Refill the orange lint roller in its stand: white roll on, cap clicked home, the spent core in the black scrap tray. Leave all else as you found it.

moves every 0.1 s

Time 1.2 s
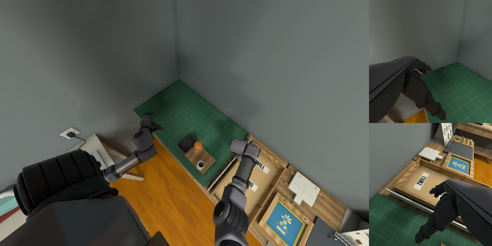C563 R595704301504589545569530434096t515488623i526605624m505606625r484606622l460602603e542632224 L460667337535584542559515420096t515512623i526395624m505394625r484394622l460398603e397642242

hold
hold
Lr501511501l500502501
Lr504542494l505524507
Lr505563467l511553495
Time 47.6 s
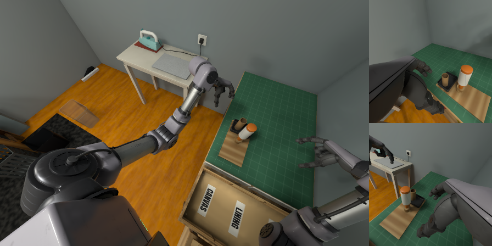C563 R618620276463591516535498594085t515496625i525596626m505596626r489540566l473538560e574623208 L553625345524590464417500444085t515503625i525403626m505404626r489460566l473463559e482629297

R503500496
R500501500500500500500
hold
hold
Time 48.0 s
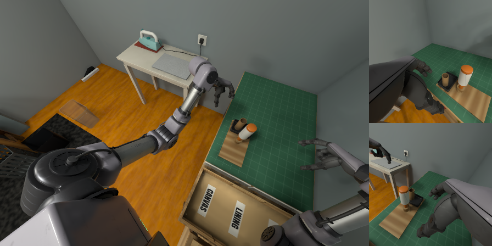C563 R618620275462591517537498593085t515496625i525596626m505596626r489540566l473538560e575624206 L553624345524590464417500444085t515503625i525403626m505404626r489460566l473463559e482629297

hold
hold
hold
hold
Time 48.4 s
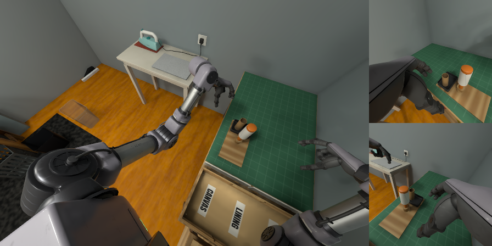C563 R618620275462591517537498593085t515496625i525596626m505596626r489540566l473538560e575624206 L553624345524590464417500444085t515503625i525403626m505404626r489460566l473463559e482629297

hold
hold
hold
hold
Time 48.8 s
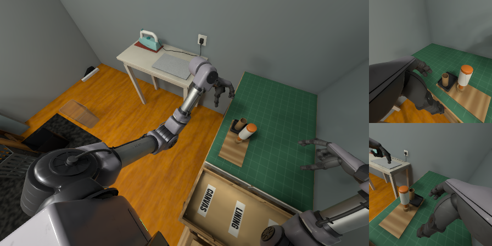C563 R618620275462591517537498593085t515496625i525596626m505596626r489540566l473538560e575624206 L553624345524590464417500444085t515503625i525403626m505404626r489460566l473463559e482629297

done
